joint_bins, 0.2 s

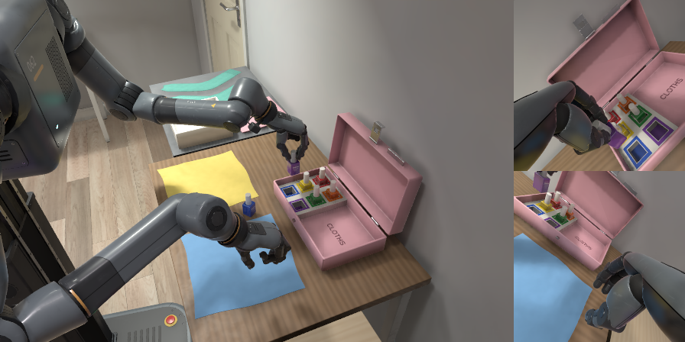R joints -9 36 -32 121 4 -60 36, 459 -185 125, 1 1 -100, 99 16 1, 37, tips 16 20 124, 26 73 125, 6 73 125, -13 40 66. L joints 17 18 -32 95 1 -64 38, 612 116 157, 7 -2 -100, -100 5 -7, 8, tips 17 -32 124, 24 -58 124, 6 -55 125, -13 -42 57. Torso joints 792. Base. Camera 378 -701 793, 12 77 -63, 98 -19 -5

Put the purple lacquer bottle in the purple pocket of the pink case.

128 128 128 128 128 128 128 99 128 128 128 128 128 128 128 128 128 128 128 128 136 115 112 113 116 131 140 0 128 128 128 128 128 128 128 128 128 128 128 128 128 128 128 128
